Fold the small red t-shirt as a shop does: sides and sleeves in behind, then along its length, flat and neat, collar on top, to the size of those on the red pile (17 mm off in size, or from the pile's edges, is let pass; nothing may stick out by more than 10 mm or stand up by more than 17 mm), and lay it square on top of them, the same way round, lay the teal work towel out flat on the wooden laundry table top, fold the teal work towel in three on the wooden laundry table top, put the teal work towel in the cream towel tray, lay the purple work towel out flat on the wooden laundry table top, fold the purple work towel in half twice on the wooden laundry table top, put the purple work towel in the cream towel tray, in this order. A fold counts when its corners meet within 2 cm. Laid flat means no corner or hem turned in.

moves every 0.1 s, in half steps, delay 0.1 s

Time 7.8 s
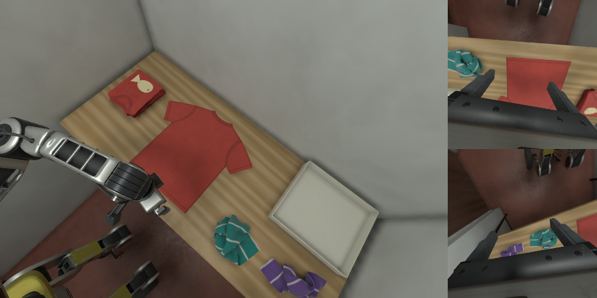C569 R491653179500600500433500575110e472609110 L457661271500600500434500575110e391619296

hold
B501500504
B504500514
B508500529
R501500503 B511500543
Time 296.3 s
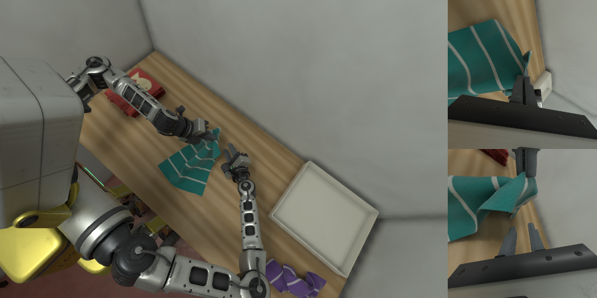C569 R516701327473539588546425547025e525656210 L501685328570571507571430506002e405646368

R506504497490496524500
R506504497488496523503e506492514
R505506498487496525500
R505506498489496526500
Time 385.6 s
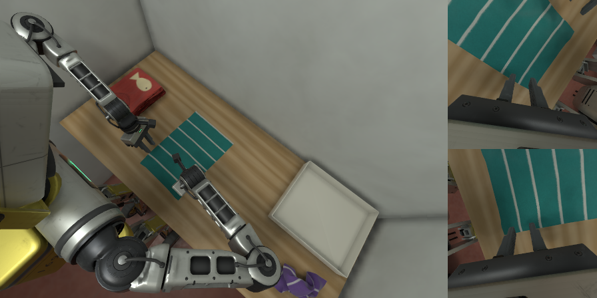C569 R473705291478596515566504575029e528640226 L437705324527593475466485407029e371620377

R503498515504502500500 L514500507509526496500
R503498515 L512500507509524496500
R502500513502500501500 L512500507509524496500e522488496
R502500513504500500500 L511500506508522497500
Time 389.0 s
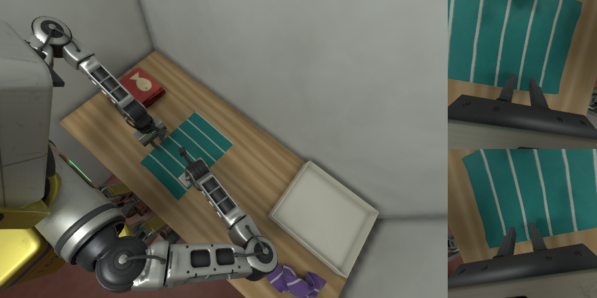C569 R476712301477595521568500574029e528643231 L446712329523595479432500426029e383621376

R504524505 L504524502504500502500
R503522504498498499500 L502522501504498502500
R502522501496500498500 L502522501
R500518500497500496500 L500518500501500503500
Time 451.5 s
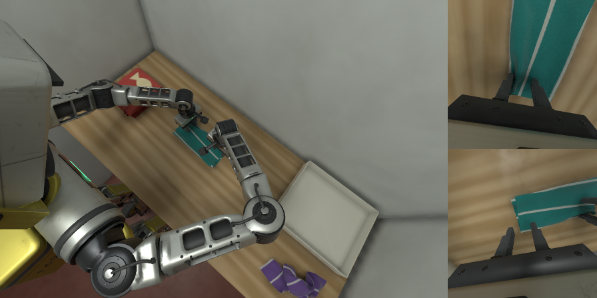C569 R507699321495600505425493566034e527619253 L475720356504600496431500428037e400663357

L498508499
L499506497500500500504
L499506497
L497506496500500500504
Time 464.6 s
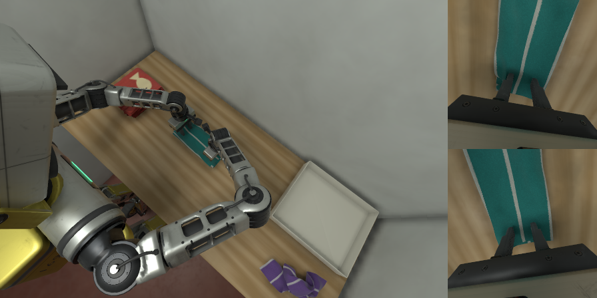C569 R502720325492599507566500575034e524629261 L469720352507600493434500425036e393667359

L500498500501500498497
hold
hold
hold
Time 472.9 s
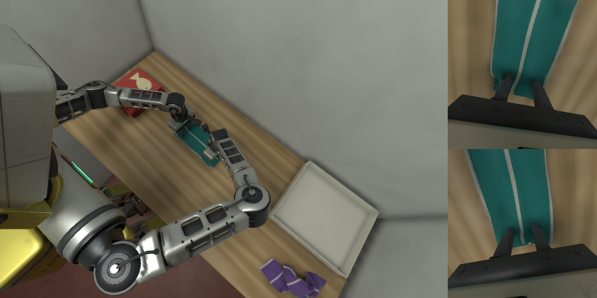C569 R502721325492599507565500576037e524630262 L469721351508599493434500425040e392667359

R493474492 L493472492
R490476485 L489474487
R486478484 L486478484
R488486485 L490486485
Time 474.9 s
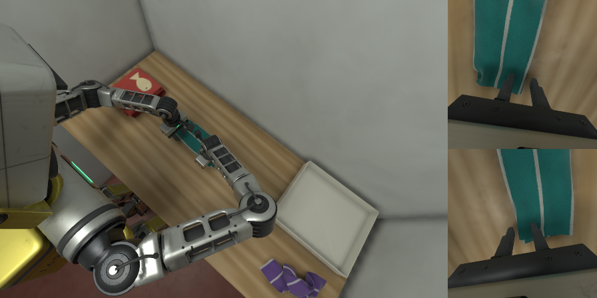C569 R494718316492599506566501575034e526627256 L462718344508599493434500425033e387668360

R500514500 L500514500
R500512500 L500510500
L500506500
R500502500
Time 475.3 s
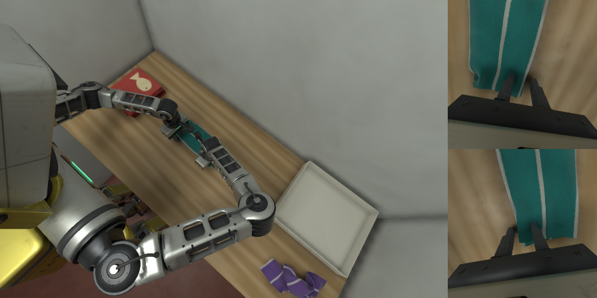C569 R494720316492599506566501575034e526628257 L462720344508599493434500425033e387669360

hold
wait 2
R500502500 L500504500
R500506500 L500506500
R500506500 L500506500
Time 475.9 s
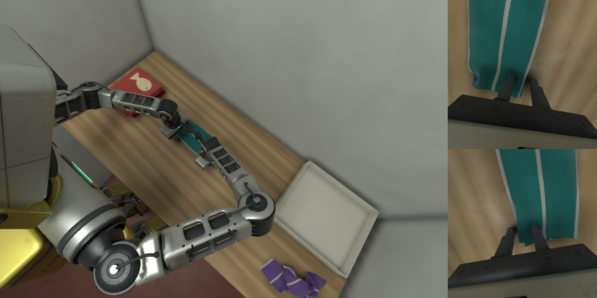C569 R494721316492599506566501575034e526629257 L462721344508599493434500425033e387669360

R500506500 L500504500
L500506500
R502504501500500500497 L502508501500500500497
R504504502 L503506504
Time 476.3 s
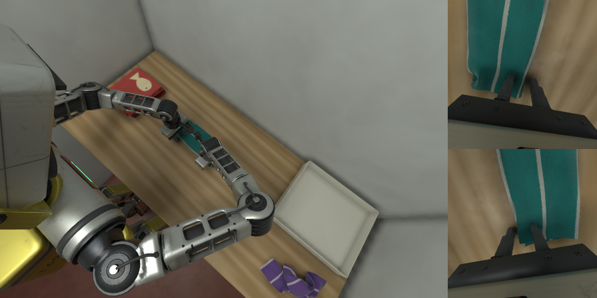C569 R494721316492599507566500575033e526629257 L462721344508599493434500425033e387669360

R503504504499500502496 L504506505499500502496
R504504505 L504506505499500502496
R504504505500500500496 L504506505500500500496
R506504505 L503506506500500500496
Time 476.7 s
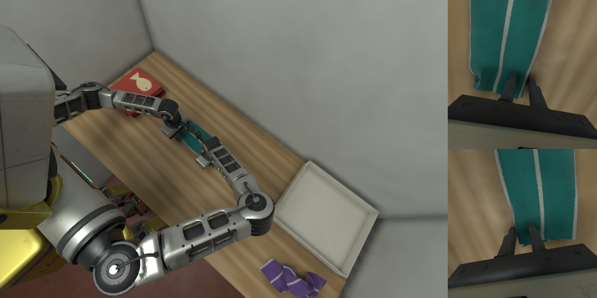C569 R495721317492599507566501575023e526629257 L463721344508599493434500425023e387669360

R506506505500500500496 L503504506499500502496
R505504507 L503504506499500502496
R504504505500500500496 L503506506502500501496
R506504505 L505506507
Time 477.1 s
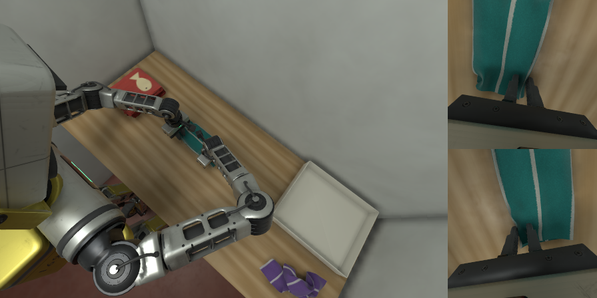C569 R496721318492599507566500575014e525629258 L464721345508599493434500425015e388669360

R504504505500498500496 L504506505499498502496
R504504505 L503506504
R501504503500500500497 L503504504499500502497
hold
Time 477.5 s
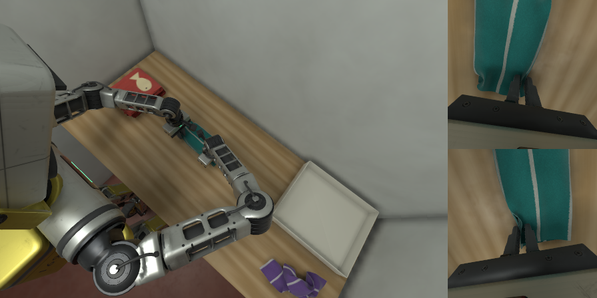C569 R496721319492599507566500575012e525630258 L465721346508599493434500425009e389668360

L501506503500500500497
hold
L499506502
hold
L499506502501500503497
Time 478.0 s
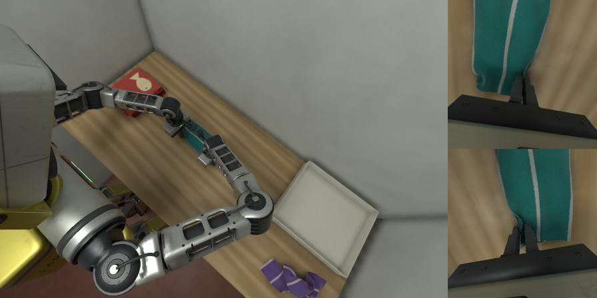C569 R496721319492599507566500575012e525630258 L465721346508599493434500425004e389668360

hold
R500502500
L499506502500498500500
hold
L499506502500500500506
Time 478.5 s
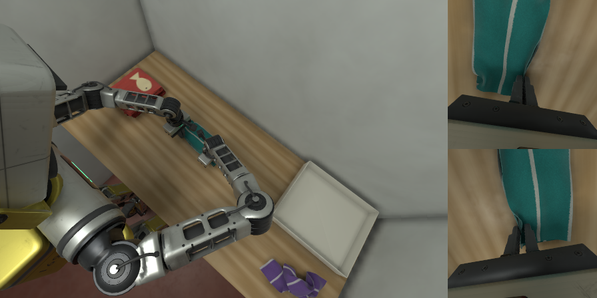C569 R496721319491599507566500575012e525630258 L465721346508599493434500425003e389668360

hold
hold
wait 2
R502502501498500499496
R503500504
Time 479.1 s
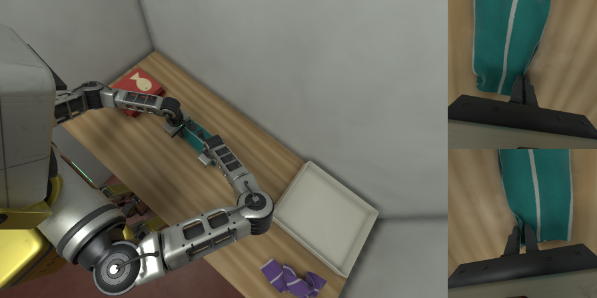C569 R496721319492599507566500575012e525630258 L465721346508599493434500425003e389668360

hold
hold
R500502500
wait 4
R502500501500500500510
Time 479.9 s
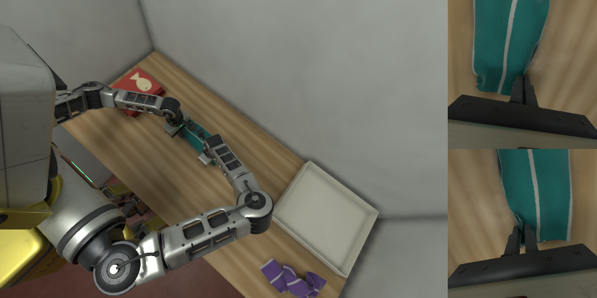C569 R497721319492599507566500575011e525629258 L465721346508599493434500425003e389668360

R501500503500500500503
R501502503500500500496
hold
R502498501
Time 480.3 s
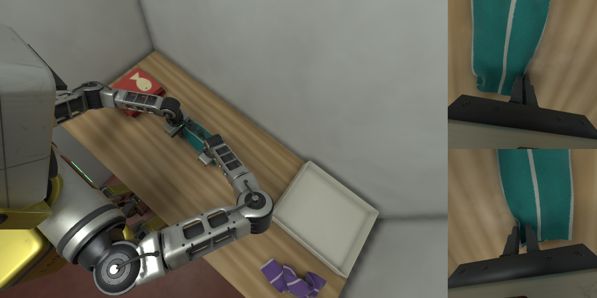C569 R497721319492599507566500575017e525630258 L465721346508599493434500425003e389668360

R502494501500500500497
hold
hold
R500500500500500500496
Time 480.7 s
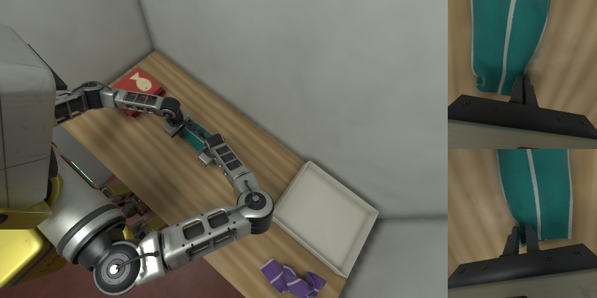C569 R497720319492599507566500575014e525629258 L465721346508599493434500425003e389668360

hold
R500500500500500500497
hold
R500502500500500500497
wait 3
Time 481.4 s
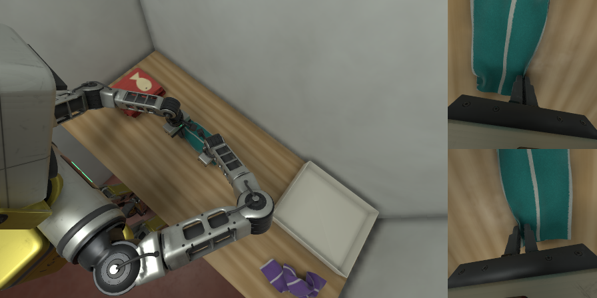C569 R497720319492599507566500575010e525629258 L465721346508599493434500425003e389668360

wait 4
R502500501
hold
hold
hold
R498500499500500500506
R496500495500500500512
R495500493
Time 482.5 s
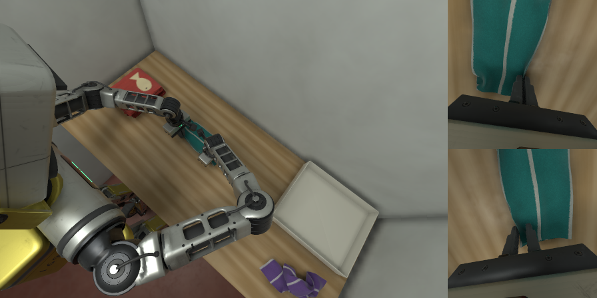C569 R497720319492599507566500575022e525629258 L465721346508599493434500425003e389668360

R495500493500500500506
R495498493
R495498493500500500506
R495498493
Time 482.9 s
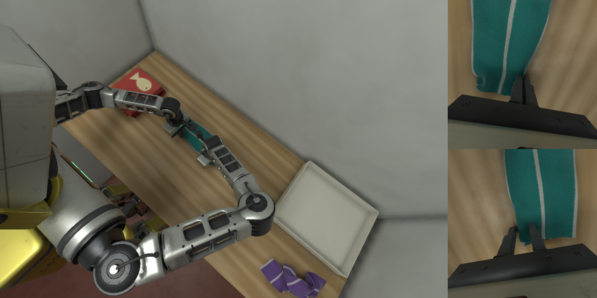C569 R495720317492599507566500575034e526629257 L465721346508599493434500425003e389668360

R494498495
R494500495
hold
R499500497
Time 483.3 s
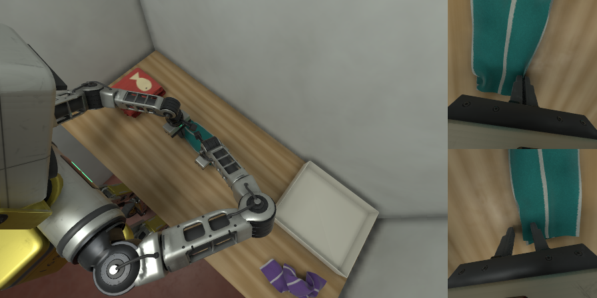C569 R494719316492599507566500575034e526628256 L465721346508599493434500425003e389668360

hold
hold
hold
R501504503
R499510502
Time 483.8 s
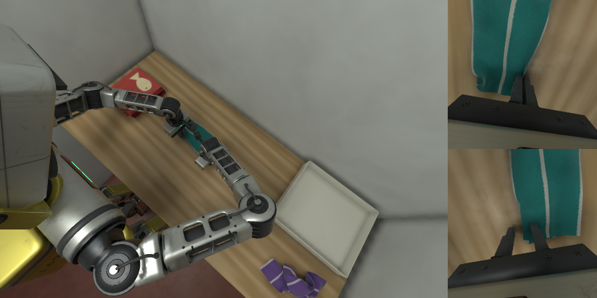C569 R494719316492599507566500575034e526628256 L465721346508599493434500425003e389668360

R500514500
R500512500
hold
hold
R502504501
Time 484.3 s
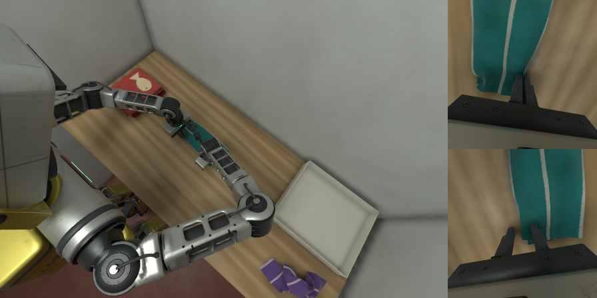C569 R494721316492599507566500575034e526629257 L465721346508599493434500425003e389668360

R504504502
R504504505
R506504505
R506504505
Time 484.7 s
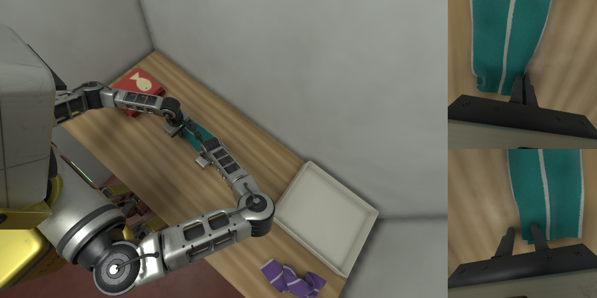C569 R494721316492599507566500575034e526629257 L465721346508599493434500425003e389668360

R504504505
R504504505499500502497
R506504505
R504504505498500499496
